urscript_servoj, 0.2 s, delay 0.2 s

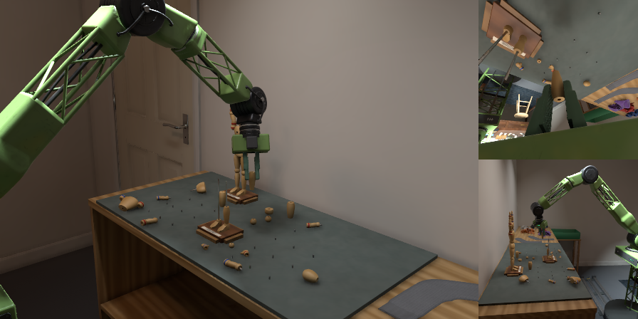R joints 1 42 89 -22 65 -43, 881 -93 1042, -23 -34 -91, 81 -58 1, 20. Torso joints 662. Base. Camera -25 -1042 1487, 64 71 -28, 75 -67 1
servoj([0.0137, 0.7304, 1.5448, -0.3826, 1.1329, -0.7489])
rq_move(206)
set_torso([0.662])
set_base([0.000, 0.000, 0.0000])

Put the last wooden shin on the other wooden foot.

servoj([-0.0938, 0.6626, 1.6205, -0.3725, 1.1386, -0.7374])
rq_move(254)
set_base([0.000, 0.000, -0.0001])
